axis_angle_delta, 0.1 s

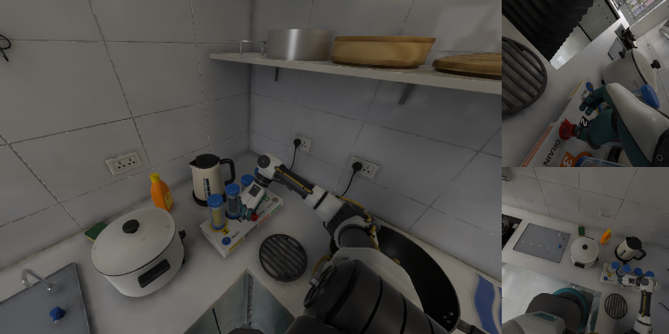R 393 -410 899, 14 1 -99, -11 99 -1, 28, tips 15 25 124, 24 68 125, 6 68 126, -10 40 66, -21 39 60. Base. Head -45 34. Camera 70 -68 1466, 57 -59 -58, -71 -71 2

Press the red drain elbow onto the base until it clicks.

position: -0.2 0.0 -0.8; rotation: 0.88 0.47 0.08 0.3; gripper: 2.8; thumb: 0.0 0.0 0.0; index: 0.0 0.0 0.0; middle: 0.0 0.0 0.0; ring: 0.0 0.0 0.0; little: 0.1 0.0 -0.1
base: 0.0 0.0 0.0
head: 0.1 0.0
